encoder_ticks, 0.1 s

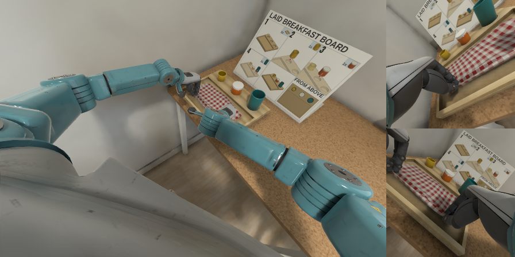R joints 60 -10 -89 67 7 -83 107, 514 106 36, 21 11 -97, 93 -33 16, 0, tips 15 32 124, 18 46 124, 4 44 124. L joints 52 46 -62 78 52 -33 14, 605 282 34, 15 -5 -99, -93 32 -16, 0, tips 15 -39 125, 24 -49 125, 5 -48 126. Torso joints 330. Base. Head 28 57. Camera 122 33 572, 48 25 -84, 47 -88 0
2731,1935,1035,2807,2123,1104,3265,0,15,32,124,18,46,124,4,44,124,2642,2573,1341,2932,2643,1677,2211,0,15,-39,125,24,-49,125,5,-48,126,330,0,0,2048,2366,2701

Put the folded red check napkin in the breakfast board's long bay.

2729,1938,1033,2812,2125,1102,3263,0,16,44,120,20,37,120,5,41,122,2639,2575,1341,2933,2642,1677,2211,0,17,-60,117,20,-38,120,5,-42,122,330,0,0,2048,2366,2701
